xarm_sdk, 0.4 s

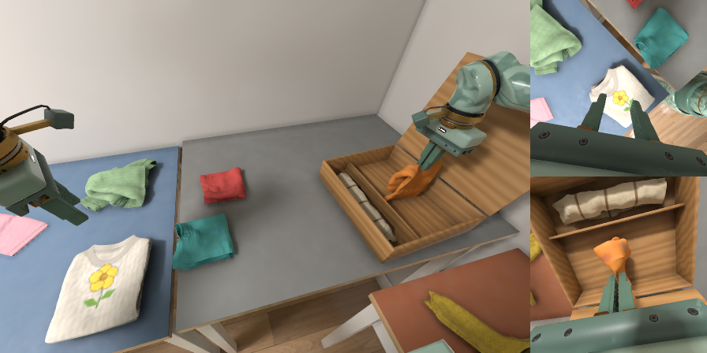R 456 -511 143, 0 0 -100, 100 6 0, 4. L 463 248 204, 8 -8 -99, -86 -50 -3, 40. Base. Head -14 46. Camera 174 -20 503, 68 -17 -72, -25 -97 0
right.set_servo_cartesian([456.2, -511.1, 142.6, -179.8, 0.3, 93.6])
right.set_gripper_position(28)
left.set_servo_cartesian([463.5, 248.4, 203.8, -178.4, -6.4, -60.0])
left.set_gripper_position(308)
base.move(0.0, 0.0, 0.0)
head.move(-14.4, 45.7)

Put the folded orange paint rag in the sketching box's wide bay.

right.set_servo_cartesian([427.9, -512.5, 125.5, -180.8, 0.1, 93.5])
right.set_gripper_position(0)
left.set_servo_cartesian([463.7, 248.6, 203.7, -178.4, -6.4, -60.0])
head.move(-14.2, 45.8)
